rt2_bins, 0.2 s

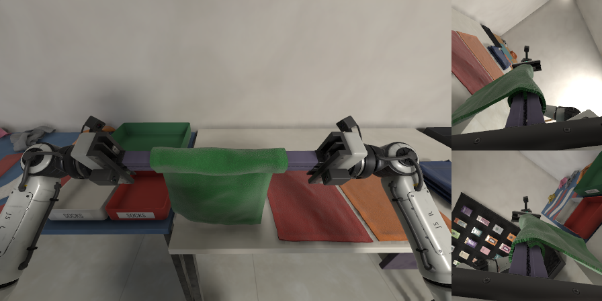R 438 -62 1085, 0 100 -1, 41 -1 -91, 3. L 437 83 1086, 0 -100 0, -42 0 91, 3. Base. Head 0 34. Camera 159 0 1302, 83 0 -56, 0 -100 0

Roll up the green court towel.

0 128 128 128 128 128 128 255 128 128 128 128 128 128 255 128 128 128 128 128
